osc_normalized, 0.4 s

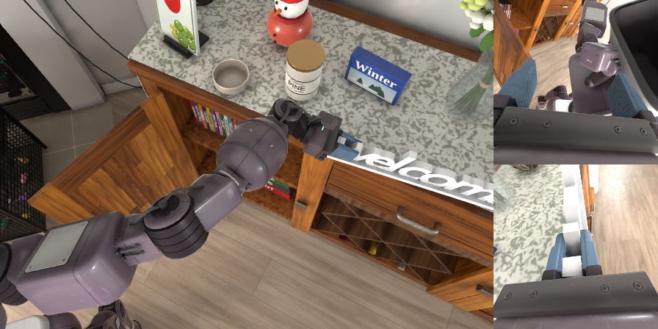R 285 -1013 979, -60 -76 -26, -78 62 0, 16. L 498 119 1188, -30 -94 -19, -89 20 42, 94. Camera -42 -703 1805, 41 -8 -91, -29 -95 -5

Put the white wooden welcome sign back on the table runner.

[-0.272, 0.480, 0.019, -0.014, 0.004, 0.033, 0.83, 0.000, -0.001, 0.000, 0.000, 0.000, 0.000, -1.00]
